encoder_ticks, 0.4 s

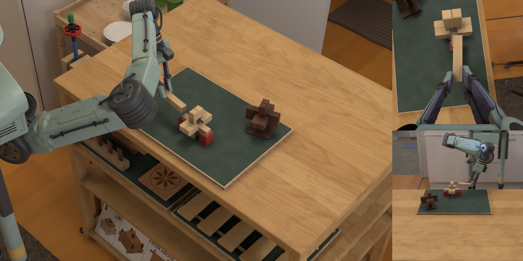R joints 53 116 -80 106 106 -107 -38, 676 -37 110, 2 -34 -94, -100 -5 0, 19. Torso joints 592. Base. Camera -163 -1250 1380, 44 56 -70, 79 -61 1
2651,3371,1138,3259,3250,828,1610,19,592,0,0,2048

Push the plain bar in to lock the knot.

2680,3350,1146,3296,3216,843,1538,10,591,0,0,2048
